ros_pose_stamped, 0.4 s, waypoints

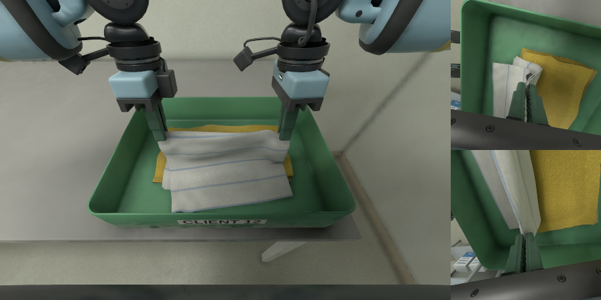R 464 -118 131, -20 -5 -98, 98 1 -20, 4. L 462 127 132, -20 0 -98, 98 1 -20, 5. Base. Head 0 52. Camera 228 0 372, 62 0 -78, 0 -100 0
right_pose: {position: {x: 0.4642, y: -0.1176, z: 0.1308}, orientation: {x: -0.699, y: -0.708, z: 0.089, w: 0.053}}
right_gripper: {position: 0.0035}
left_pose: {position: {x: 0.4624, y: 0.1272, z: 0.1317}, orientation: {x: -0.700, y: -0.707, z: 0.072, w: 0.070}}
left_gripper: {position: 0.0052}
base: {forward: 0.0000, left: 0.0000, turn_left: 0.000}
head: {pan: -0.001, tilt: 0.900}

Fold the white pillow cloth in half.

right_pose: {position: {x: 0.4929, y: -0.1174, z: 0.0971}, orientation: {x: -0.701, y: -0.709, z: 0.071, w: 0.034}}
right_gripper: {position: 0.0025}
left_pose: {position: {x: 0.4908, y: 0.1277, z: 0.0988}, orientation: {x: -0.702, y: -0.707, z: 0.056, w: 0.054}}
left_gripper: {position: 0.0044}
base: {forward: 0.0000, left: 0.0001, turn_left: 0.000}
